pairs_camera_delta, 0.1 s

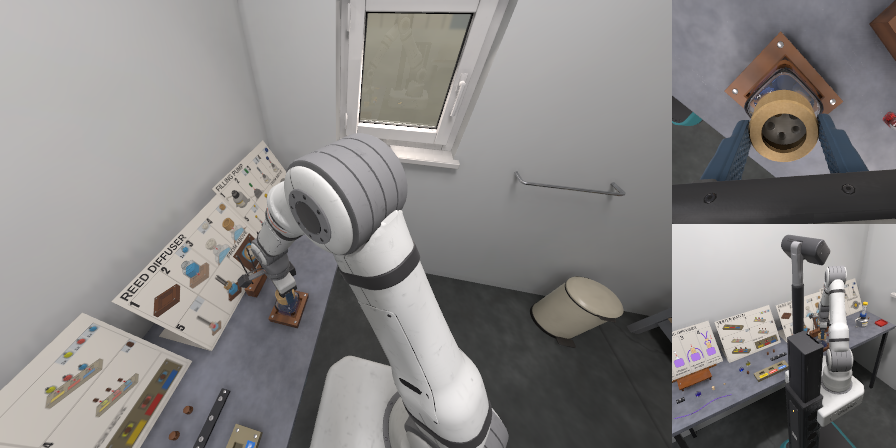R -160 214 703, 0 71 71, -61 -56 56, 57. Base. Camera 766, 0 -71 -71

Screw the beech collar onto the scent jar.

position x=+0 y=+1 z=+1 grip=-10 | base forward=+0 left=+0 turn_left=+0.0
